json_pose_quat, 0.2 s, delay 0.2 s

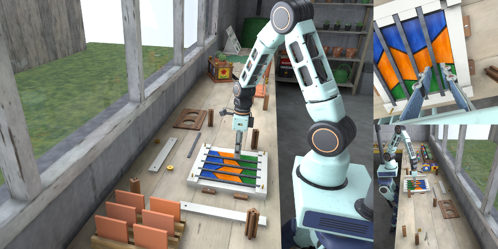R 310 -257 65, 0 0 -100, 2 -100 0, 26. Base. Camera 246 835 708, 23 -87 -43, -96 -26 1
{"arm": {"position": [0.310, -0.257, 0.065], "rotation": [0.002, -1.000, -0.009, -0.002], "gripper": 0.026}, "base": [0.000, 0.000, 0.000]}

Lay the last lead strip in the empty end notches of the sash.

{"arm": {"position": [0.373, -0.299, 0.112], "rotation": [0.001, -0.976, -0.216, -0.004]}}
